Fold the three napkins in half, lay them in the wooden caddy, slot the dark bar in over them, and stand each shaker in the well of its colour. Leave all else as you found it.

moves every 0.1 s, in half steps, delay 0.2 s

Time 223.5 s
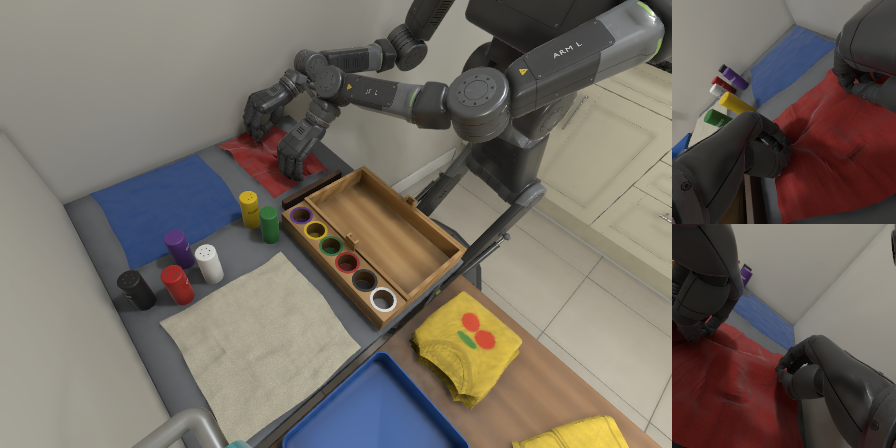C551 R464648437469591474430459441000t518553619i522560626m504554624r487553622l472554609e562615504 L489652412500600500576500565000t517451620i521439626m504444624r488446622l472444609e570583383

hold
hold
hold
hold
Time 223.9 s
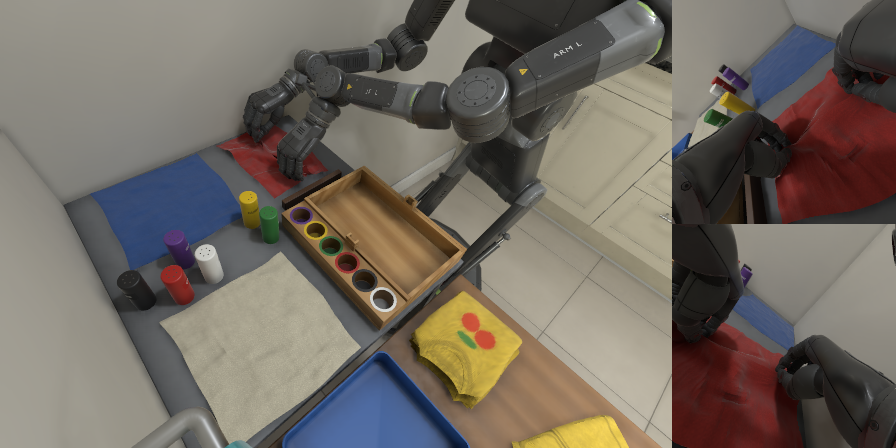C551 R464648437469591474430459441000t518553619i522560626m504554624r487553622l472554609e562615504 L489652412500600500576500565000t517451620i521439626m504444624r488446622l472444609e570583383

hold
hold
hold
hold
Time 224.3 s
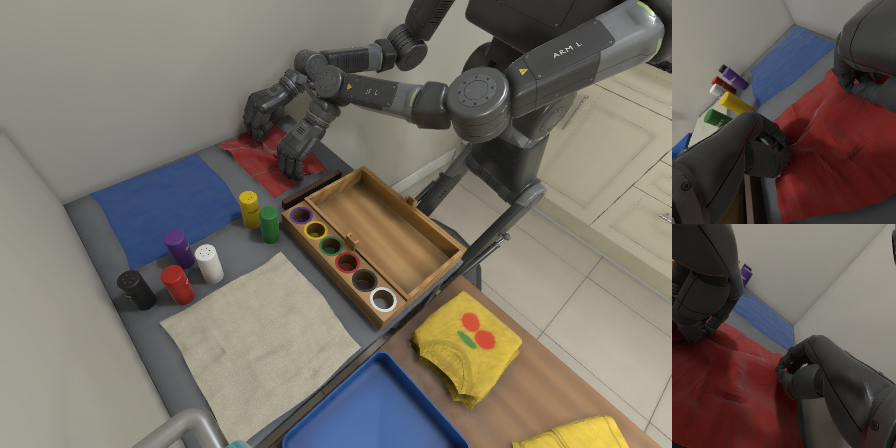C551 R464648437469591474430459441000t518553619i522560626m504554624r487553622l472554609e562615504 L489652412500600500576500565000t517451620i521439626m504444624r488446622l472444609e570583383

hold
hold
hold
R503494499 L501496498
